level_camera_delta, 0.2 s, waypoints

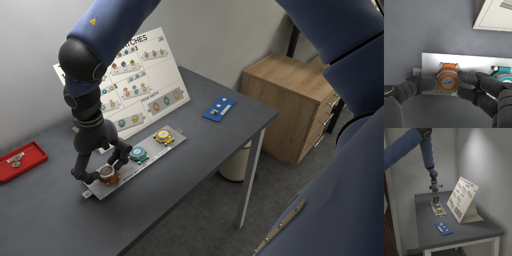R -244 592 501, -1 100 -1, 68 1 74, 37, tips 0 -31 159, 15 28 160, -15 28 160. Base. Camera 1511, 0 65 76, 100 0 0

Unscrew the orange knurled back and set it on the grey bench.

R500498500500500500485t500510496i500492497m500492497 B500500500
